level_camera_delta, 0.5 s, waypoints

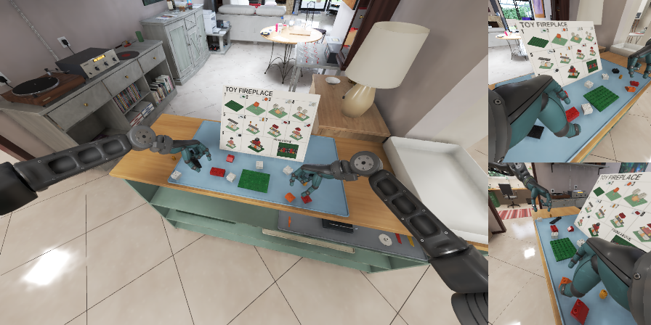R 202 533 304, -41 85 -32, -62 0 79, 25, tips 15 19 124, 15 74 125, 6 44 74, -10 40 66. L -159 496 394, 47 83 -30, -53 0 -85, 32, tips 15 -14 124, 15 -79 125, 6 -44 74, -10 -40 66. Base. Camera 618, 0 78 63, 100 0 0

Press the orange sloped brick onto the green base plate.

R499527507500502499500t500500500i500500500m500500500r501500500 L500500500500500500501t500500500i500500500m500500500r500500500 B500500500
